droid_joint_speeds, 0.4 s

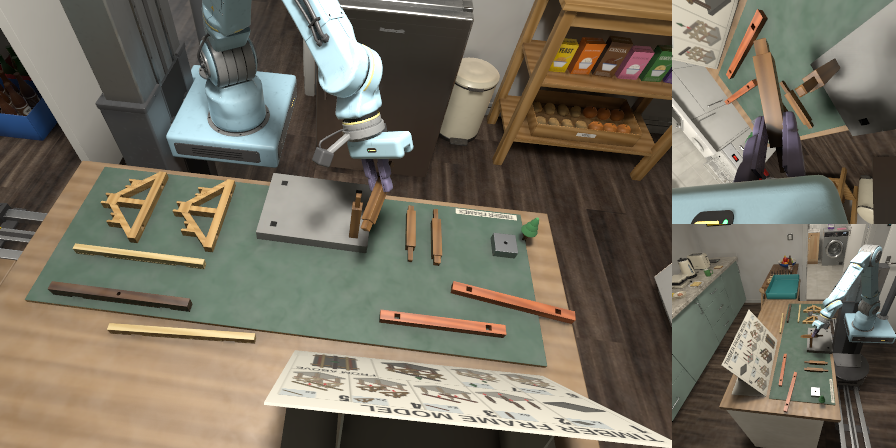R joints 55 18 12 110 -26 24 -93, 433 -394 166, 34 -42 -84, -77 39 -51, 17. Torso joints 477. Camera 396 -907 727, -3 60 -80, 99 11 4

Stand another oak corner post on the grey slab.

[0.93, -0.06, 0.69, -0.03, 0.99, 0.05, -0.64, 1.00, 0.000]
